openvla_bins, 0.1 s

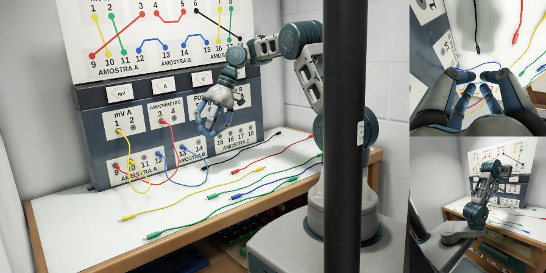R 8 -19 1127, -37 92 10, -12 6 -99, 19, tips 0 -19 157, 19 0 158, 0 19 157, -19 0 158. Base. Camera 441, -10 -95 -28

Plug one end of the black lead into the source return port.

128 138 133 128 119 125 31 128 128 128 128 128 128 128 128 128 128 128 128 128 128 128
